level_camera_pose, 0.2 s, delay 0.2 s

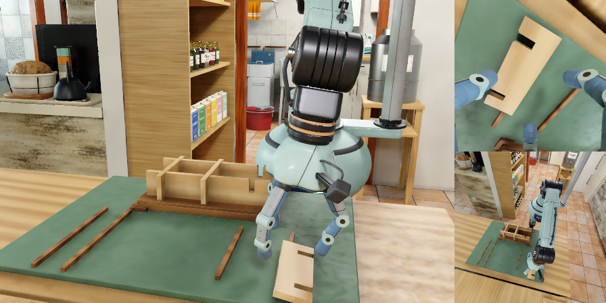R 86 285 557, -14 99 5, -97 -15 21, 81, tips 0 -48 146, 42 24 147, -42 24 146. Base. Camera 358, 0 27 96, 100 0 0
R521571389486599505403485521081t500500500i500500500m500500500 B500500500

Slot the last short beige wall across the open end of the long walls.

R522572388486599504403485520081i500501500m500501500
